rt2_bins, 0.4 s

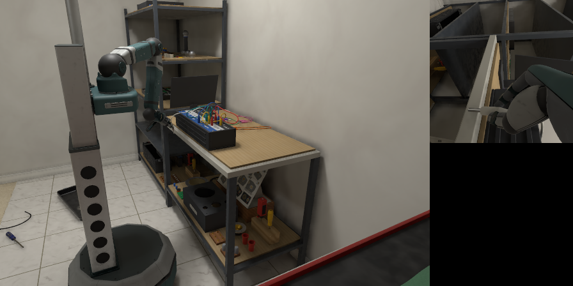R 400 311 822, 73 9 -68, 13 96 26, 0, tips 16 35 124, 16 58 125, 6 44 65. Base. Camera -73 -1338 1339, 40 85 -35, 91 -42 0

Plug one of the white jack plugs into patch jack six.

0 118 127 169 96 168 125 255 128 128 128 128 128 128 128 129 127 128 128 128
